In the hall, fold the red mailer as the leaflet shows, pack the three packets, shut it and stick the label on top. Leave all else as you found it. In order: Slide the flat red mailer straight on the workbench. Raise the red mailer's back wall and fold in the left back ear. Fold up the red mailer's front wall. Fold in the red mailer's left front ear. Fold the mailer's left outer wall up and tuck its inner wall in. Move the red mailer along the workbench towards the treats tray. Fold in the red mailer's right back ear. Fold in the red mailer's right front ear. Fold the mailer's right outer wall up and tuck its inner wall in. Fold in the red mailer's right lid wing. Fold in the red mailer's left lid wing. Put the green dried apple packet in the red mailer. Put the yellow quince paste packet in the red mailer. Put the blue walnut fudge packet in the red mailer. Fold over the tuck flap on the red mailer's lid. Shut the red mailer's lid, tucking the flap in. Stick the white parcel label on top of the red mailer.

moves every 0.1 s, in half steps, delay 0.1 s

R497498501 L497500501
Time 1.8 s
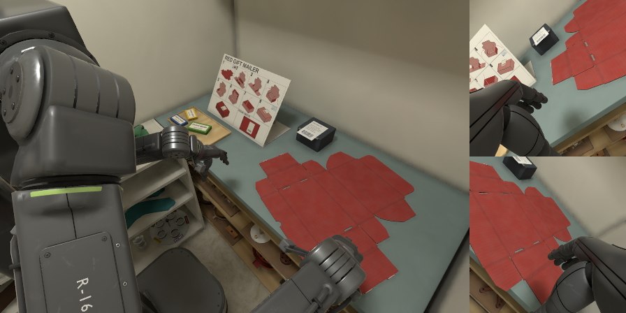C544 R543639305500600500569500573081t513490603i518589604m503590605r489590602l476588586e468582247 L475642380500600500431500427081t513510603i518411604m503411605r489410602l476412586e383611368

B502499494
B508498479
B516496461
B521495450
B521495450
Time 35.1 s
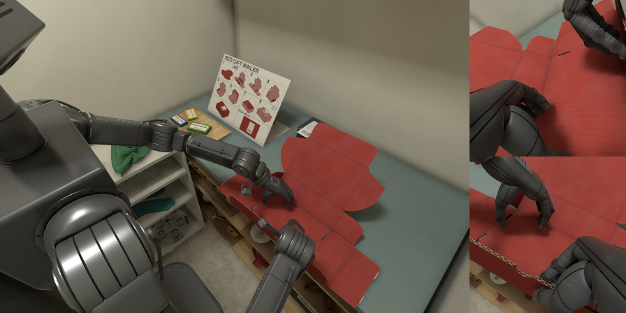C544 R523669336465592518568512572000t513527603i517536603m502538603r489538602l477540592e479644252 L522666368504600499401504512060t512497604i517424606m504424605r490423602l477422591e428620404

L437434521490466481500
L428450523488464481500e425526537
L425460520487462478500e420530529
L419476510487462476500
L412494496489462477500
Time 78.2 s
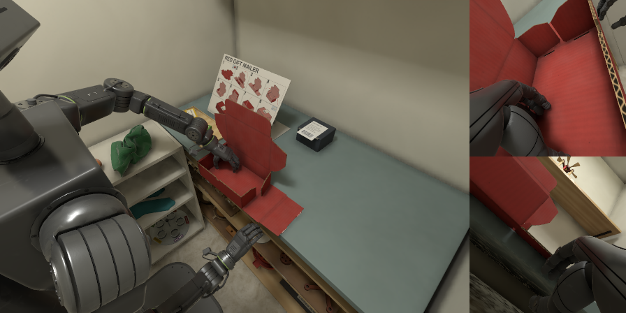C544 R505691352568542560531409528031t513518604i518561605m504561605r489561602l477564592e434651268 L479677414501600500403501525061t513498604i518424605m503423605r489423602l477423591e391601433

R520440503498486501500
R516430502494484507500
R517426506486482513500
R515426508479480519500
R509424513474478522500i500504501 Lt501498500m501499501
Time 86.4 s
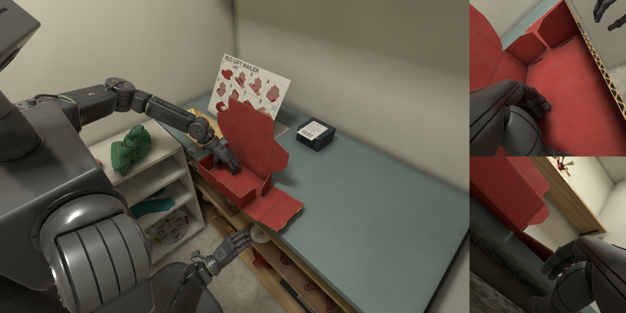C544 R495692346574542552534409524031t513518604i518561605m504561605r489561602l477564592e449650257 L479677412501600500409501541059t513497604i517425605m503427605r489423602l477423591e392601433

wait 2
R520490495500496500500e507496487
R540480488500492500500
R554472483500490500500
R558470482502490499500
R558468482502490499500
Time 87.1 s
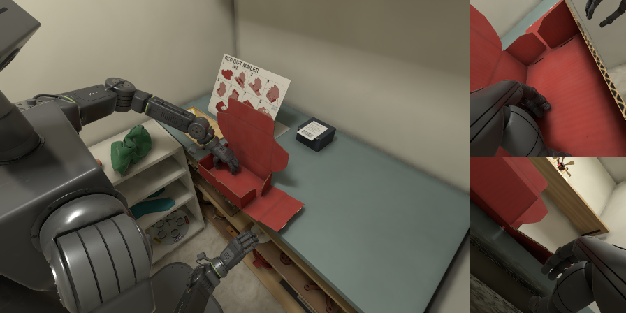C544 R502689344572542555533409526031t513518604i518561605m504561605r489561602l477564592e452649254 L479677412501600500409501541059t513497604i517425605m503426605r489423602l477423591e393601433

R559468486502490499500
R556470498500492498500
R553476509
R543484519
R533494523
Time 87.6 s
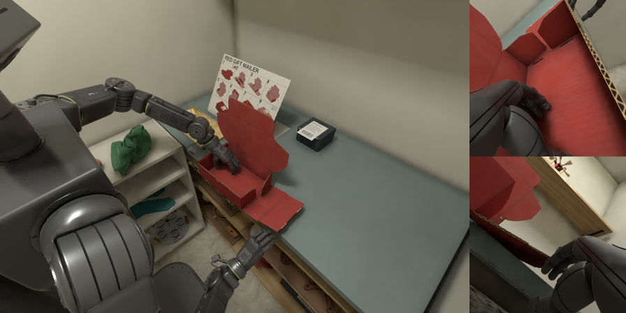C544 R514683343569541560531409527031t513518604i518561605m504561605r489561602l477564592e462646249 L479677412501600500409501541059t513497604i517425605m503427605r489423602l477423591e392601433

R525500523
R521498522
R510480519500500502500e495504505
R498462516497498503500e485500492
R493464511
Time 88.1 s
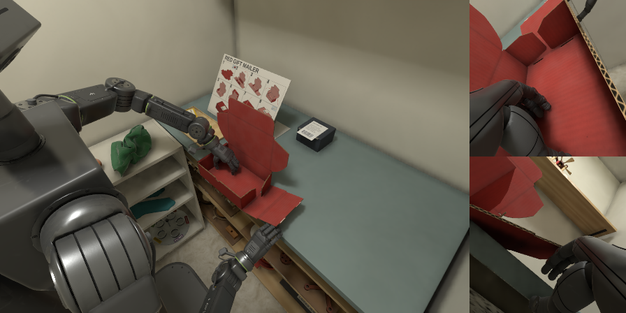C544 R518681347569541560531409527031t513518604i517561605m504561605r489561602l477564592e465648252 L479677412501600500409501541059t513497604i517425605m503427605r489423602l477423591e392601433

hold
Ri500500501
hold
Ri500501501
hold
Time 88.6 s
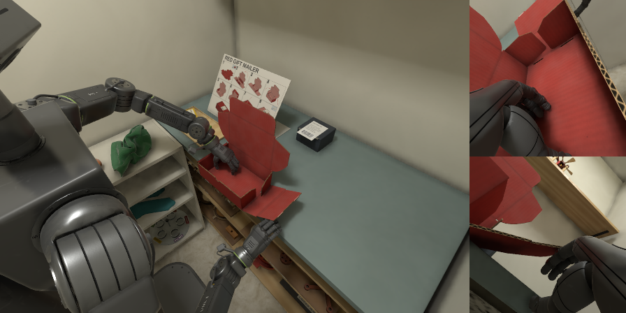C544 R518677348568542560532409528031t513518604i517561606m504561605r489561602l477564592e463647251 L479677412501600500409501541059t513497604i517425605m503427605r489423602l477423591e392601433

R497490505497498503500
R488470514489490512500i500500499
R482452522481482518500
R476444529476476523500i501500499
R476448531476474523500i501501500
R478454530479476517500
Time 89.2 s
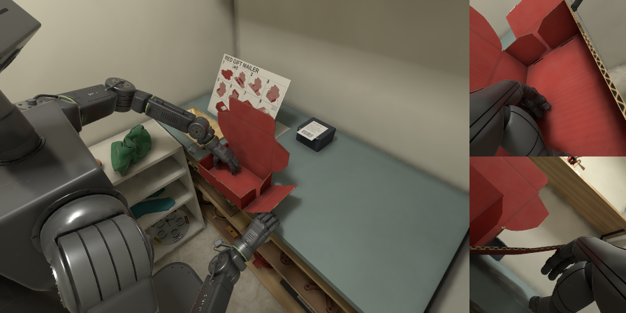C544 R515671351559554560537416539031t513518604i517560605m504561605r489561602l477564592e459646247 L479677412501600500409501541059t513497604i517425605m503427605r489423602l477423591e392601433

R480458530484478515500
R479462534484476513500i500501500
R478466540479470511500
R477468542475466510500
R478468546473462510500
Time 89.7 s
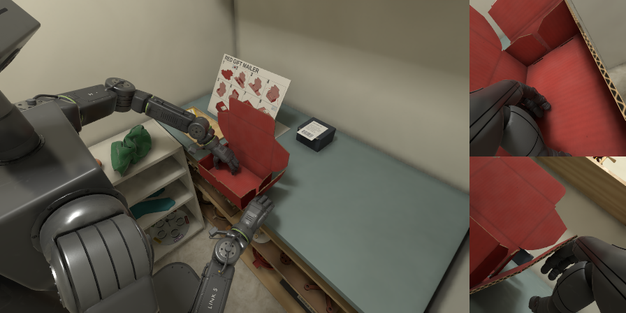C544 R510662358541568561537427557031t513518604i518561605m504561605r489561602l477564592e467644246 L479677412501600500409501541059t513497604i517425605m503426605r489423602l477423591e392601433

R480468547471460507500
R485472544474458506500i499501500
R493478537475458502500
R498486532478456498500
R503492530480456497500i500501501
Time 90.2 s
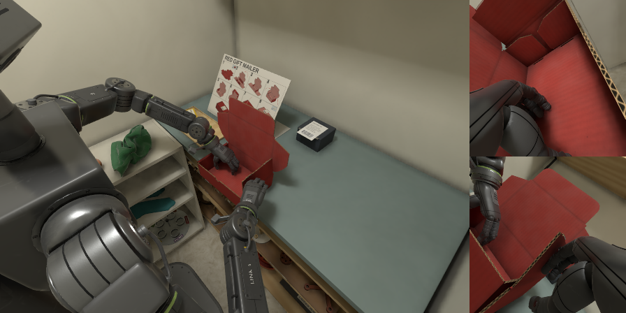C544 R505656368521581555520441578031t513518604i517561605m504561605r489561602l477564592e500630251 L479677412501600500409501541059t513498604i517425605m503427605r489423602l477423591e392601433

R505498528481456495500
R505500528483456494500i501502501
R505504530484454492500
R504506532484456490500i502506501
R504510532483456487500i501508501
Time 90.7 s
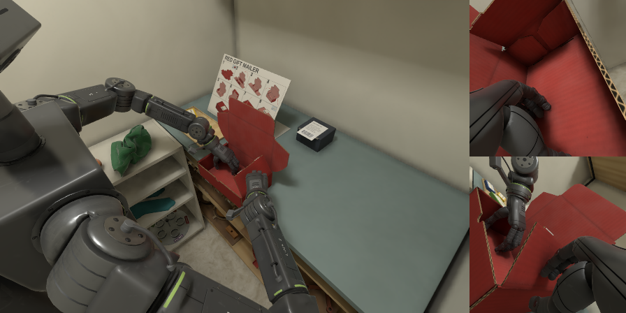C544 R505656373508587548490453588029t513518604i517556605m504561605r489561602l477564592e518612261 L479677412501600500409501541059t513498604i517426605m503427605r489423602l477423591e392601433

R504512532483456485500i501509502
R506512533484456483500i501510502
R510512527487462484500i501509501
R510508517491476487500i501507500
hold
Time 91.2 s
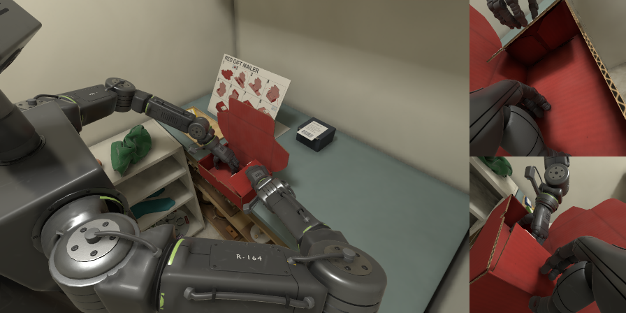C544 R506658379503592540455466583033t513518604i518564606m504561605r489561602l477564592e530584284 L479677412501600500409501541059t514498604i518426605m503427605r489423602l477423591e392601433

Ri500502500
Ri499500500
Ri499498500
R501506504499496496500i499497500
R504516509501484488500i500496500
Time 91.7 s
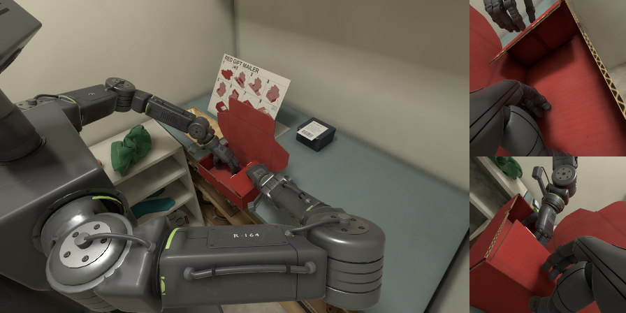C544 R507658380503592538452468582034t513518604i518566606m504561605r489561602l477564592e530582286 L479677412501600500409501541059t514498604i518425605m503427605r489423602l477423591e392601433

R507526514500478477500i500496500
R506530518498480467500i500495500
R506532518494488459500i500495500
R504530516494496457500
R505532514497500456500i500496499e494564492
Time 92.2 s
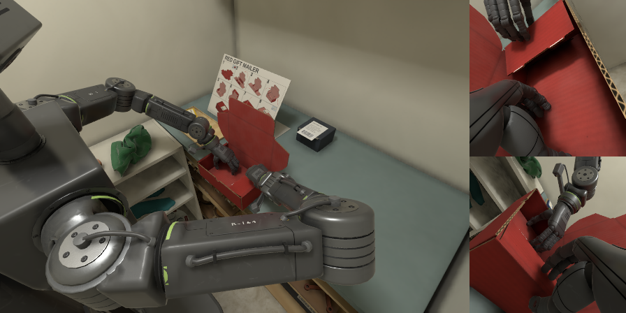C544 R508663382515591539438478576032t513518604i518563606m504561605r489561602l477564592e529582292 L479677412501600500409501541059t514497604i518425605m503427605r489423602l477423591e392601433

R505536512503506457500e488586481
R507538512509508457500
R510540511513510458500
R510534509512508462500t500504500i499500500m500495500r500495500l500497500 L496514499
R509524504508506475500t500505500i500501500l500496500 L496504499
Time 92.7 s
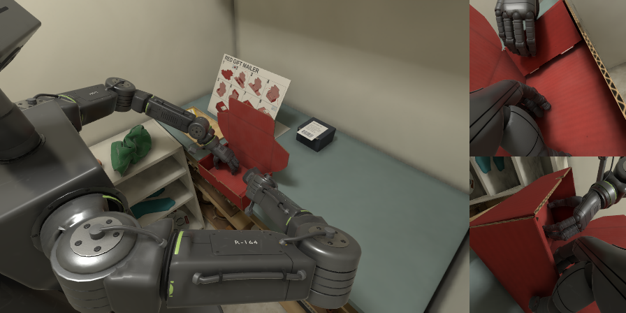C544 R510669385543581540436496577031t513518604i518561605m504561605r489561602l477564592e527599288 L479677412501600500409501541059t514497604i518425605m503427605r489423602l477423591e392600433

Rt500499500m500495500r500495500 L496496499
R504510499t501504499i500497500m500499499l500495500
Rt502518495i500489498m500495498 Lr500501500l499499500
R502506499t504532487i499482495m500492497 Lt500501500i500499500m501498500r501500500
R502504499t504533484i499480493m500489496
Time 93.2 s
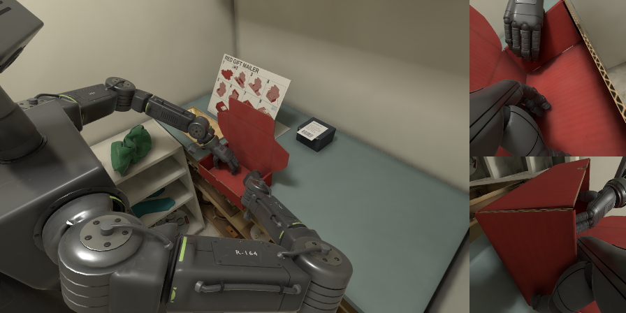C544 R512672385552575541438500578021t513525603i518560605m503558605r489556602l477557592e525605286 L478677412500600500409500542060t513497604i518425605m503424605r489423602l477423591e392600433

R503504497500504498500i499479493m500487496r500498500 Ll500499500
Rt504530485i500479493r500497500l500498500
R503504497 Lr499500500
R503504497r501494498
hold
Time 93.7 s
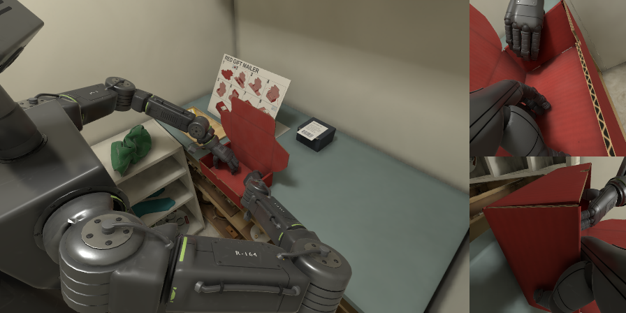C544 R512672385553574541438500579018t513527603i516558604m503556605r489554602l477555592e524606286 L478676412500600500409500542062t513498604i518424605m504423605r490423602l477423591e392600433

R503504495
hold
R505506495
R503506497500502500500
R503506497
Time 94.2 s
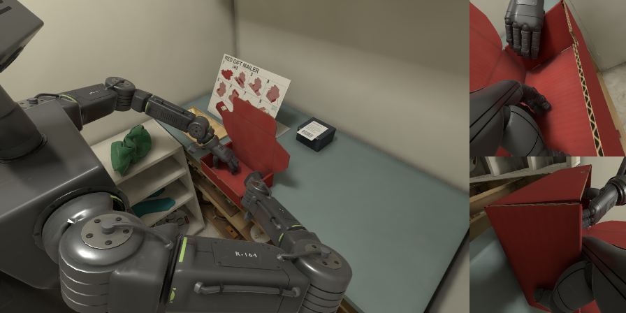C544 R513672385553574541439500579016t513528603i516557604m503555605r490553602l477555592e524606285 L478676412500600500409500542062t513498604i518424605m504423605r489423602l477423591e392600433

hold
R502506499500502502500
R500506498t503527486
hold
hold
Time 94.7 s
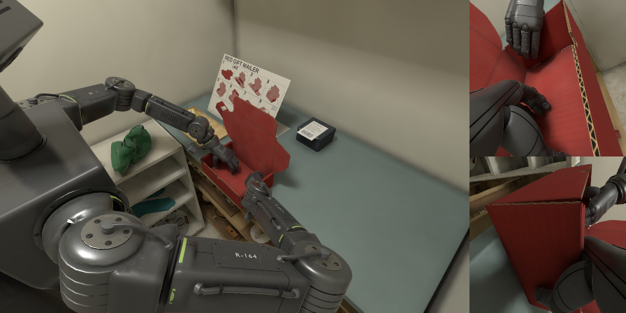C544 R513672385553574541439500579013t513529602i517555604m503554604r490553602l477555592e524606285 L478676412500600500409500542062t513498604i518424605m504423605r489423602l477423591e392600433

hold
hold
L500498498
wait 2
L500500498
hold
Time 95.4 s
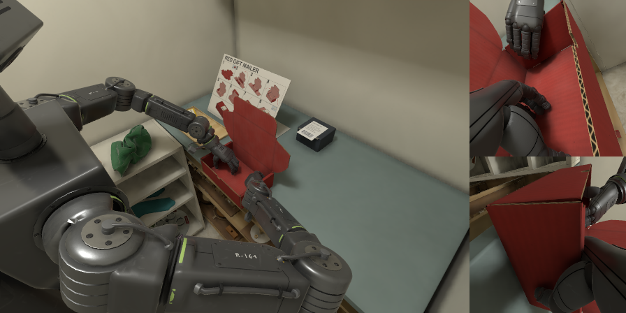C544 R513672385553574541439500580013t513529602i516555604m503554604r490553601l477555592e524606285 L478676412500600500409500542062t513498604i518424605m504423605r489423602l477423591e392600433

hold
hold
Rt503530485i500481493m501488496r500496499l500499500
Rl500497500
hold
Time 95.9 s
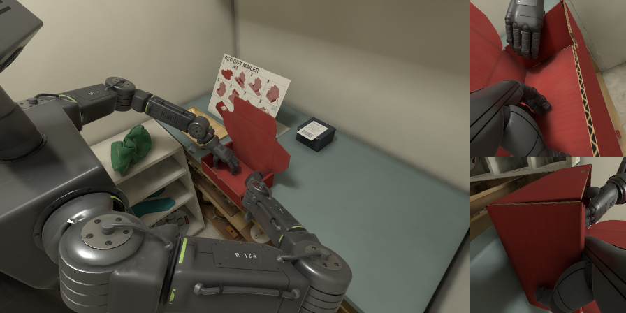C544 R513672385553574541439500580012t513530602i516554604m503553604r490552601l477555592e524606285 L478676412500600500409500542062t513498604i518424605m504423605r489423602l477423591e392600433

Rr500496498
hold
hold
hold
R500506498500504500500
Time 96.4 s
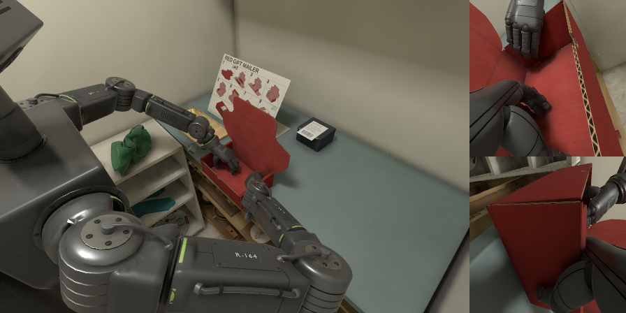C544 R513672384553574540440500580008t512531602i515551604m503551604r489551601l477552592e524606285 L478676412500600500409500542062t513498604i518424605m504423605r489423602l477423591e392600433

R503506497502506500500t502522490i502489496m501494498r501498500
R501512496502506500500t501514495i502493498m501496499r500499500
R501518496t500509497i501495499m501497499
R501522496t500506498i500497499m501498499 L507504504500492500500
R503526497t502507498i500499500m500499500r501500500 L515508508500482500500
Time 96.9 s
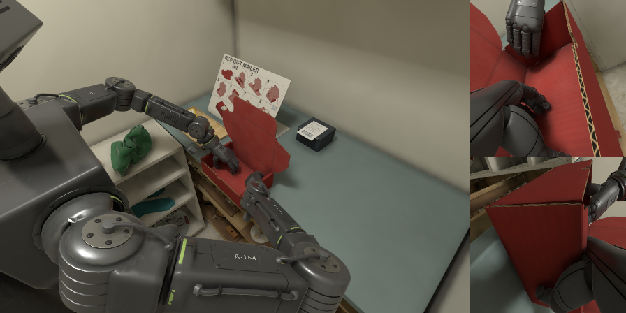C544 R513673384555574539442500581008t511531603i518551604m503551604r489552601l477552592e524607285 L478676412500600500409500542062t513498604i518424605m504423605r489423602l477423591e392600433

R503530497t503506499 L519512513500474500500e515500498
R505534497t503505499i500501500 L519514515500474500500m499500500
Rt503505499r500501501 L514514512500480502500
Rt503504499m500500499 L508514508m498499501
Rt503506499i500499500m500498500l499498500 Lt498496501
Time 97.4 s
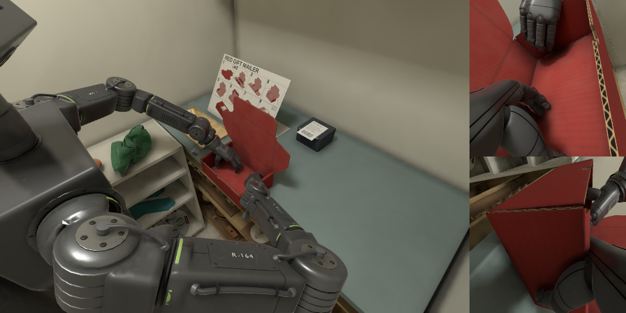C544 R512674384553577537443500582010t510529603i518552604m503552605r490552601l477552592e524607287 L481677414501600500404501528064t514501604i518424605m504425604r489423602l477423591e394600432

Rr500499500 Lm498498501
Lt497495500
Rt502504499l500499500 Lt497494500
R509522498t501501500m500500499r500501500l501500500 Lm499499501
R509516498t500499500i500501500m500501500l500501500 Lt497494501m499499502
R509510498t500499500i500502500m500502500r500502500l500502500
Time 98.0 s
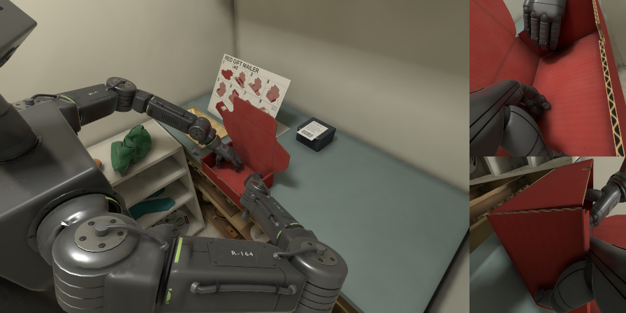C544 R512674384552578535443501582011t510528604i518551604m503552605r490552602l477551592e524606287 L481677414501600499403501526063t513499604i518424605m503423604r489423602l477423591e395600432

R509504498t500498500i500503500m500502500r500503500l500503500 Lt497495501m500499502
R509498498t500497500i500503500m500503500r500504500l500504500
R506496500t501495500i500504500m500504500r500504500l500506500
R506496500t502495500i500503501r500503500l500507500
R504498499 Lm500500501
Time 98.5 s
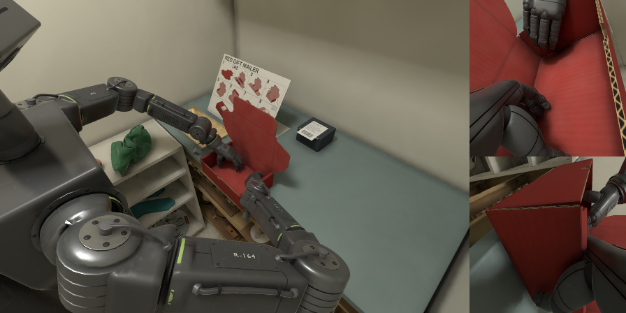C544 R513673384554576537443501582020t510524604i518556604m503556605r490557602l477556592e524606286 L482677414501600499403501526061t512497605i518424605m503423605r489423602l477423591e395600432

Rm500501500 Lt498497499
Rm500501500
Rt501499500 Lt499497499
Rt501502500i500498500m500497500r500497500l500498500 L498514500
Rt501503500i500495500m500495500r500495500l500495500 L498504500t499498500
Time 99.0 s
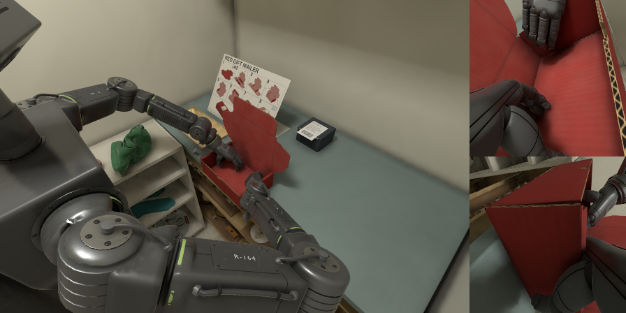C544 R513673384555574538443500582024t512522604i518557605m503558605r490558602l477560592e524607285 L482677414501600499403501526061t512497604i518424605m503423605r489423602l477423591e394600432

Rr500495500 L496496499t500498501m500500502
Rt500503501i500495500m500495500r500495500l500495500 L496494499
Ri500495500m500495500r500495500l500494500 Lt501501500
R500502498t500503500i500495500m501500500r500495500l500494500 Lt501502500m500501500
R500502498t500505500i500501500m500501500r500495500l500494500
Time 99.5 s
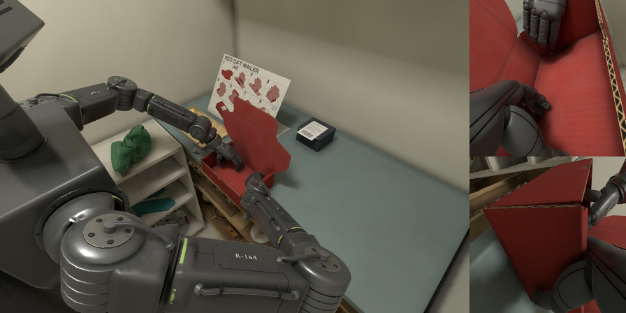C544 R513673384555575538442500582013t513525605i518551606m503551605r490551602l477552592e524607285 L482676414500600499403500526060t512496604i518424605m503423607r489423602l477423591e394600433

Rt500505500r500501500l500494499 Lt501502500m500501499
Rt500501500i500498500m500499500r500499499l500497499 Lm500500499
Rt501515494i500489497m500495498r500496499 Lm500500499
R500502500t503528486i499482493m501491496r500496498l501498499
Rt505536479i499479490m501490495r501495498
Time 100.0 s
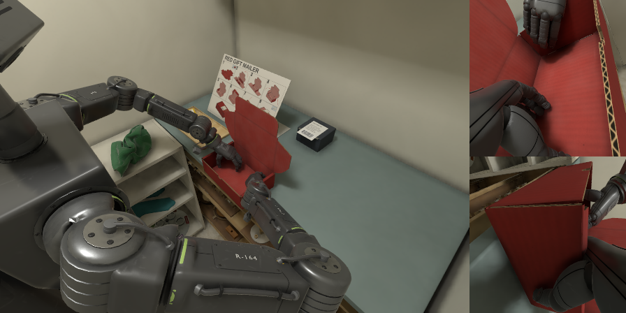C544 R514673384554575538442500582009t513528604i518549605m503550605r489549602l477548592e524607285 L482676414500600499403500526061t513498604i518424605m503424606r489423602l477423591e394599433

Rm500492496r501494498
Rm500493497r501495498l500497499
Rt505531483i500484492m500494498
R500500498t504523489i501488495m500497499r500496499
R503502495t503519493i500491497m500498500r500498499l501498500
